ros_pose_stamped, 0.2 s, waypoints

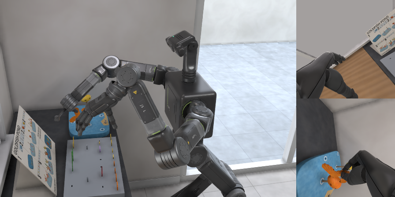R 541 -323 164, -46 -46 -76, 56 -82 16, 0, tips 15 41 124, 16 54 126, 6 44 63, -10 42 56, -22 42 51. L 455 380 482, 0 0 -100, -100 0 0, 96, tips 15 12 123, 21 -106 124, 4 -106 125, -13 -107 122, -28 -104 102. Base. Camera 500 1346 1089, -20 -87 -46, -98 20 3
right_pose: {position: {x: 0.5412, y: -0.3232, z: 0.1644}, orientation: {x: 0.903, y: 0.252, z: -0.303, w: 0.171}}
right_gripper: {position: 0.0000}
right_thumb: {thumb_x: 0.0151, thumb_y: 0.0405, thumb_z: 0.1241}
right_index: {index_x: 0.0163, index_y: 0.0538, index_z: 0.1256}
right_middle: {middle_x: 0.0064, middle_y: 0.0443, middle_z: 0.0633}
right_ring: {ring_x: -0.0104, ring_y: 0.0419, ring_z: 0.0559}
right_little: {little_x: -0.0220, little_y: 0.0422, little_z: 0.0508}
left_pose: {position: {x: 0.4551, y: 0.3805, z: 0.4817}, orientation: {x: 0.707, y: -0.707, z: 0.000, w: 0.002}}
left_gripper: {position: 0.0960}
left_thumb: {thumb_x: 0.0151, thumb_y: 0.0120, thumb_z: 0.1231}
left_index: {index_x: 0.0211, index_y: -0.1056, index_z: 0.1242}
left_middle: {middle_x: 0.0040, middle_y: -0.1062, middle_z: 0.1253}
left_ring: {ring_x: -0.0125, ring_y: -0.1069, ring_z: 0.1215}
left_little: {little_x: -0.0281, little_y: -0.1044, little_z: 0.1022}
base: {forward: 0.0000, left: 0.0000, turn_left: 0.000}

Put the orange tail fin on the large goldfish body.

right_pose: {position: {x: 0.5377, y: -0.3259, z: 0.1615}, orientation: {x: 0.903, y: 0.251, z: -0.304, w: 0.171}}
right_gripper: {position: 0.0005}
right_thumb: {thumb_x: 0.0162, thumb_y: 0.0525, thumb_z: 0.1197}
right_index: {index_x: 0.0187, index_y: 0.0423, index_z: 0.1211}
right_middle: {middle_x: 0.0064, middle_y: 0.0443, middle_z: 0.0632}
right_ring: {ring_x: -0.0106, ring_y: 0.0422, ring_z: 0.0557}
right_little: {little_x: -0.0216, little_y: 0.0422, little_z: 0.0506}
left_pose: {position: {x: 0.4552, y: 0.3808, z: 0.4816}, orientation: {x: 0.707, y: -0.707, z: 0.000, w: 0.002}}
base: {forward: -0.0001, left: 0.0000, turn_left: 0.000}
